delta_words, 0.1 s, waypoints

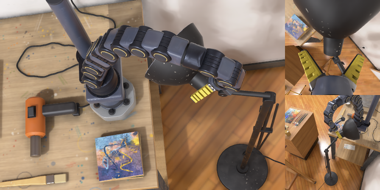R 23 1207 455, -33 89 32, 69 0 72, 88. Camera 2437, -12 94 33, 99 13 0

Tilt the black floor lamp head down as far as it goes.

R left 12 down 31 away 12 tipaway 3 tipleft 3 close 1
